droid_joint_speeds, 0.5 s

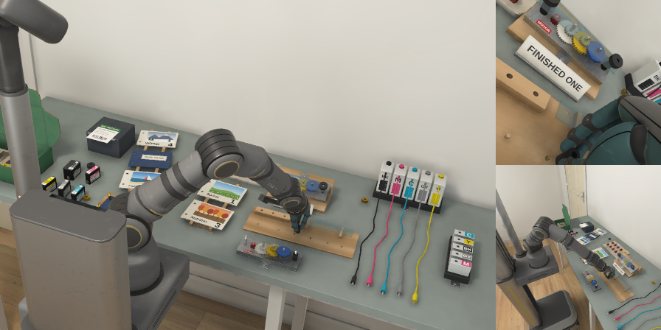R joints 68 41 28 103 14 9 -49, 457 -305 40, 0 0 -100, 96 -27 0, 5, tips 12 30 104, 20 46 106, 5 50 105. Torso joints 534. Base. Camera -894 -551 1166, 79 24 -56, 33 -94 7

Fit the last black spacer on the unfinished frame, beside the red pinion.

[1.03, -0.23, 0.94, 0.64, -0.04, 0.23, -0.64, 1.00, 0.000, 0.000, 0.000, 0.000, 0.000, 0.000, 0.000, 0.000, 0.000, 0.000, 0.000, 0.000, 0.000]
